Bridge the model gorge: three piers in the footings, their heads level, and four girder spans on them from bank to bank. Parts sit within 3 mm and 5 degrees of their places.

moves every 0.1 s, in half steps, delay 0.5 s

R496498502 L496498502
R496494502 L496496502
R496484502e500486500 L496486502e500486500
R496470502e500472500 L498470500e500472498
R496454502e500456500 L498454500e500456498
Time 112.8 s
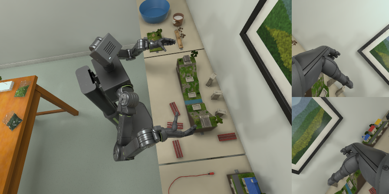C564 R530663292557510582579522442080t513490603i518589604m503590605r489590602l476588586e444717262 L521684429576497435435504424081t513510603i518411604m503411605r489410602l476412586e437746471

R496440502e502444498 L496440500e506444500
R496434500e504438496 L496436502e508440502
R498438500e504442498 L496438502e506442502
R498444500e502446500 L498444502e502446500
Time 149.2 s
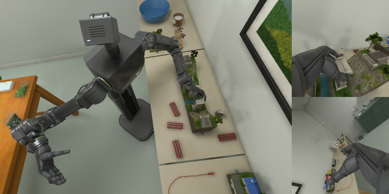C564 R417628243599510487485522404080t513490603i518589604m503590605r489590602l476588586e351681305 L571738348509570429401500487036t515494605i514429606m506462553r492464547l482465543e528703449

L498498502502500500500
L498500502504500502500
L500502502504500502500
L500506502504500502500
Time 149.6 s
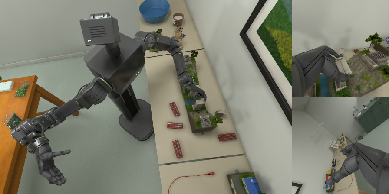C564 R417628243599510487485522404080t513490603i518589604m503590605r489590602l476588586e351681305 L571737348509571430401500487035t513493605i513428605m506462553r492464547l482465543e528703449

L500510504
L498512502
L498512502
hold
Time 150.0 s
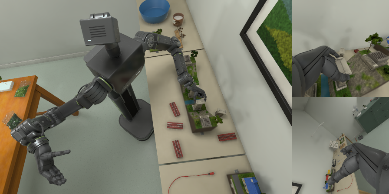C564 R417628243599510487485522404080t513490603i518589604m503590605r489590602l476588586e351681305 L571737348509571430401499487035t512493605i513428605m506462553r492464547l482465543e528703449

hold
hold
hold
L500498498
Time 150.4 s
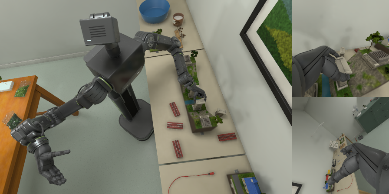C564 R417628243599510487485522404080t513490603i518589604m503590605r489590602l476588586e351681305 L571738348508572432401499487035t513493605i513428605m506462553r492464547l482465543e529703449

L500492498
L500492500
L500494500
hold
hold
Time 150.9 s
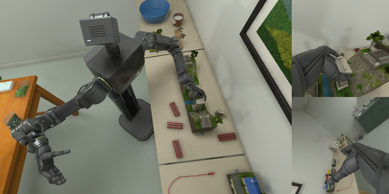C564 R417628243599510487485522404080t513490603i518589604m503590605r489590602l476588586e351681305 L571738348508572432401499487035t514493605i514428605m506462553r492464547l482465543e528703449

hold
hold
L498500502502500500500
L498500500504500502500
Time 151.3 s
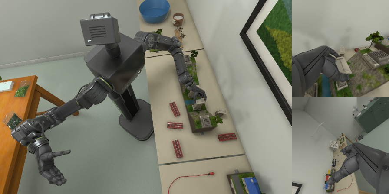C564 R417628243599510487485522404080t513490603i518589604m503590605r489590602l476588586e351681305 L571737348508573432401499487035t512493605i513428605m506462553r492464547l482465543e529703449

L498504500506500502500
L500506500
L500510502504498500500
L500510502
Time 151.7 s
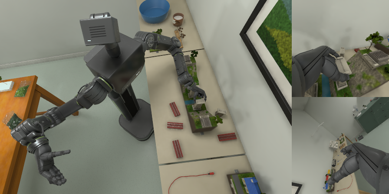C564 R417628243599510487485522404080t513490603i518589604m503590605r489590602l476588586e351681305 L571737348508573432401499487035t512493605i513428605m506462553r492464547l482465543e529703449

hold
hold
hold
Lt503482498i501519498
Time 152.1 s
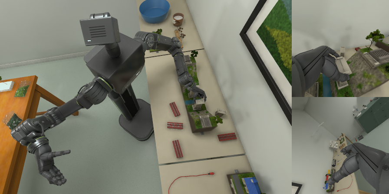C564 R417628243599510487485522404080t513490603i518589604m503590605r489590602l476588586e351681305 L571738348507575434401498487035t512493605i513428605m506462553r492464547l482465543e529703448

hold
hold
L498500502t501491500i501510500
L498502502t499500500i501500500
Lt499501500i500499500
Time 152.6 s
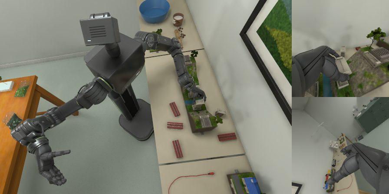C564 R417628243599510487485522404080t513490603i518589604m503590605r489590602l476588586e351681305 L571739348508575435401499486035t512493605i513428605m506462553r492464547l482465543e529704447

Lt500501500i500498500
Lt500502500i500498500
Lt500502500i500498500
Lt500506500i500494500m500501503r500500502l500500501
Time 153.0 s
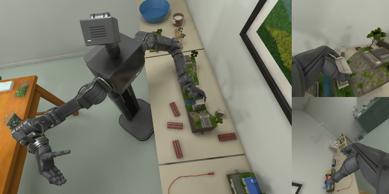C564 R417628243599510487485522404080t513490603i518589604m503590605r489590602l476588586e351681305 L571739348508575435401499486036t513493605i513428605m506462553r492464547l482465543e529704447

Li500496500m500500505r500501503l501502503
Lm500500505r500502506l501502504
L500490506t501505500i500496500m500500505r500501503l500501502
L500476514t501507499i500493499m500501504l500500501
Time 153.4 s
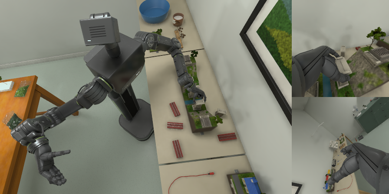C564 R417628243599510487485522404080t513490603i518589604m503590605r489590602l476588586e351681305 L571740348508575435401499486040t512496605i513425605m506462553r492464547l482465543e529704447

L515458524498504500500m500501503r500500502l500500501e519460527
L537444533498510500500m500500502
L567444532498518502500l500500501
L597456523496526502500r500500502l500500501
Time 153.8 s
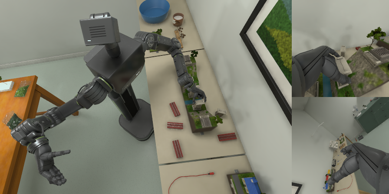C564 R417628243599510487485522404080t513490603i518589604m503590605r489590602l476588586e351681305 L571740348508575435401499486048t512501605i513420605m506462558r492466551l482467547e529704447

L616480508496530502500l500500501
L624506492494532500500l500500501
L621530480494532498500l500500501
L615548468494530498500l501500501
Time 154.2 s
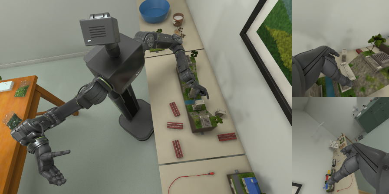C564 R417628243599510487485522404080t513490603i518589604m503590605r489590602l476588586e351681305 L574733351506575434401499490057t513508604i513414604m506463562r492466553l482467548e531699451

L607558462494528496500
L599562459494522496500
L577562461496516494500
L547558466498510494500
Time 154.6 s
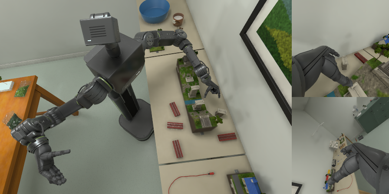C564 R417628243599510487485522404080t513490603i518589604m503590605r489590602l476588586e351681305 L592731352493573433400497508057t513508604i513414604m506463562r492466555l482467549e538689451

L519548475
L504530486500502498500
L498514494
hold
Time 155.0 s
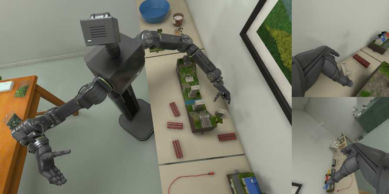C564 R418628243599510487485522404080t513490603i518589604m503590605r489590602l476588586e351681305 L610740345482571432403498524057t513508604i513414604m506463562r492466555l482467550e545689436

hold
hold
hold
hold
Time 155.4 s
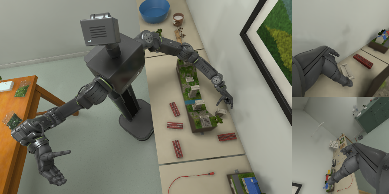C564 R417628243599510487485522404080t513490603i518589604m503590605r489590602l476588586e351681305 L614747341481571432404500527057t513508604i513414604m506463562r492466555l483467550e546694424

hold
hold
hold
hold
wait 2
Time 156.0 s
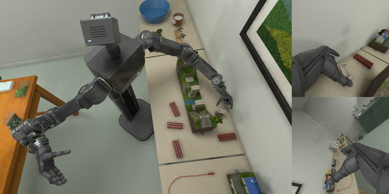C564 R417628243599510487485522404080t513490603i518589604m503590605r489590602l476588586e351681305 L614748341481571432404500527057t513508604i513414604m506463562r492466555l483467550e546695423

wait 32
L496512494t500494501i500506501
L494524488t500492501i500508501
L491536482t500492501i500507501
L491538480t500495500i500505500
L493534482t500496500i500504500
L496526486t500496500i500504500
L496516492t500495500i500504500
L498508498i500504500
Lt500496500i500499500
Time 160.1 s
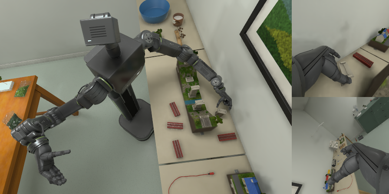C564 R417628243599510487485522404080t513490603i518589604m503590605r489590602l476588586e351681305 L613751339481571432404500527046t513501605i513421605m506463562r492466555l483467550e545696420

Lt500498500i500503500
Lt500492500i501510500m500500499r500500499l500500499
Lt500485499i501518499m500500497r500500497l500500498
Lt500483499i501519499
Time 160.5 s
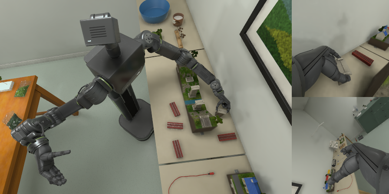C564 R417628243599510487485522404080t513490603i518589604m503590605r489590602l476588586e351681305 L613756336481571432404500527039t513496605i513426605m506463562r492466555l483467550e543699415

Lt500481498i501519498m500500497l500500498
Lm500500497r500500498l500500498
Lt501481498r500500498
Lm500500497r500500498l501499498
hold
L498498504m500500498r499500498l500500498
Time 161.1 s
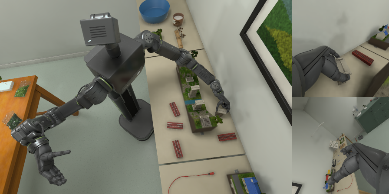C564 R417628243599510487485522404080t513490603i518589604m503590605r489590602l476588586e351681305 L613757336481571432404500527035t513494605i513428606m506463559r492466553l482467548e543699414

Lm500500498r499500498l500500498
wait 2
L498482504m500499499r500499499l500499500
L496464510500500498500
L487442526500498494500e519458577
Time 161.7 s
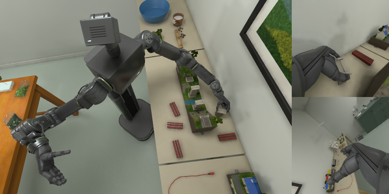C564 R417628243599510487485522404080t513490603i518589604m503590605r489590602l476588586e351681305 L612757336481571432404500527035t513493605i513428606m506463555r492466549l482466544e543699415

L476430549498494490500
L460422567498492488500
L449418582496490486500
L445416586497488484500
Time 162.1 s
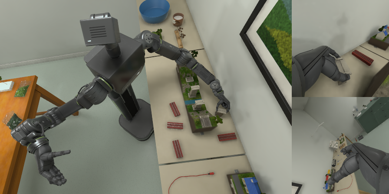C564 R417628243599510487485522404080t513490603i518589604m503590605r489590602l476588586e351681305 L612755337481571432404500527035t513493605i513428606m506462553r491466548l482466543e543699415

L445414590497486482500
L445416594499486484500
L445420596500486488500
L443428598500484492500
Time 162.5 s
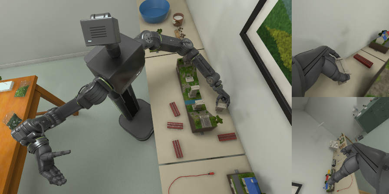C564 R417628243599510487485522404080t513490603i518589604m503590605r489590602l476588586e351681305 L609744345488572431403506523036t513493605i513428606m506462553r491465548l482465543e546691431

L441436596500484494500
L445448586500486498500
L448462572500490500500
L454472558498492502500
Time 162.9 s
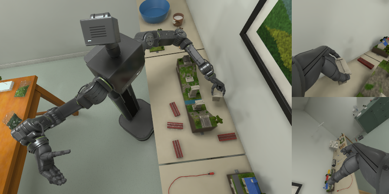C564 R417628243599510487485522404080t513490603i518589604m503590605r489590602l476588586e351681305 L600731360500572430402515515036t513493605i513428606m506462553r491465548l482465543e537689452

L448478560498490504500e438476548
L438482574498488508500e400514555
L427490594498484512500e362540557
L419500605498484514500e344546549
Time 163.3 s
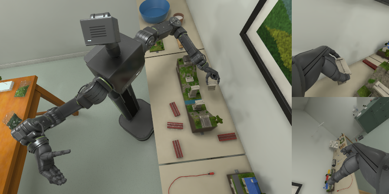C564 R417628243599510487485522404080t513490603i518589604m503590605r489590602l476588586e351681305 L591720376509572431402518506036t513493605i513428606m506462553r491465548l482465543e528678469

L417518605498484514500e339542535
L419540595499486516500e345542519
L435562576499488516500e370544502
L456580552496492514500e403554485
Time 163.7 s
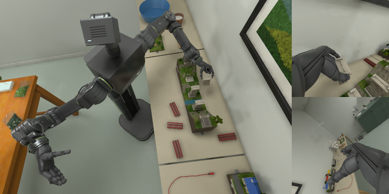C564 R418628243599510487485522404080t513490603i518589604m503590605r489590602l476588586e351681305 L582717386510571430401514500036t513493605i513428606m506462553r491465548l482465543e519672478

L477582529498494510500e437558476
L490570512e465552475
L496548504
hold
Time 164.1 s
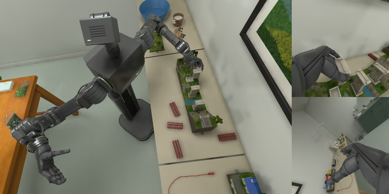C564 R417628243599510487485522404080t513490603i518589604m503590605r489590602l476588586e351681305 L568721403510571430401505491036t513493605i513428606m506462553r491465548l482465543e493680485

hold
L500502502
hold
hold
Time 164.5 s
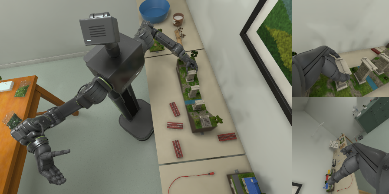C564 R417628243599510487485522404080t513490603i518589604m503590605r489590602l476588586e351681305 L564733408508571430401500488036t513493605i513428606m506462553r491465548l482465543e480689482

hold
hold
L502500500
L504500498
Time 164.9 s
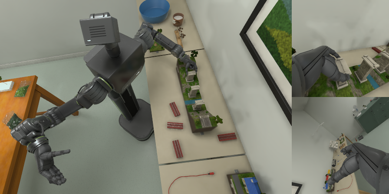C564 R417628243599510487485522404080t513490603i518589604m503590605r489590602l476588586e351681305 L564735408508571430401500488036t513493605i513428606m506462553r491465548l482465543e479691481

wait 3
L498502498
L498506496502500500500
L498510496
L500514498
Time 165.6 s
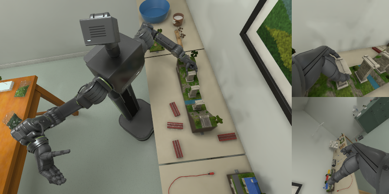C564 R417628243599510487485522404080t513490603i518589604m503590605r489590602l476588586e351681305 L564735408508571430401500488036t513493605i513428606m506462553r491465548l482465543e479691481

L500514500
L500512500
hold
hold
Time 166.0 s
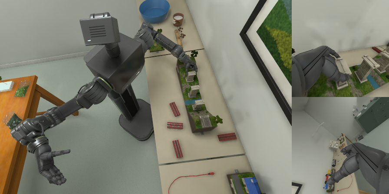C564 R417628243599510487485522404080t513490603i518589604m503590605r489590602l476588586e351681305 L564736407508571430401500488036t513493605i513428606m506462553r491465548l482465543e479692481

hold
L500502502t500486499i501514499r500499499
L500504502t500495500i500505500r500499500
Lt500501500i500499500r500501500
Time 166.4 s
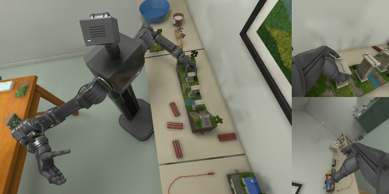C564 R417628243599510487485522404080t513490603i518589604m503590605r489590602l476588586e351681305 L564738407508571431401500488036t513493605i513428606m506462553r491465548l482465543e479693480

Lt500501500i500499500r500501500
Lt500502500i500499500
Lt500502500i500498500
Lt500506500i500495500m500500501r500500501l500500501
Li500495500m500501504r500500503l500501503
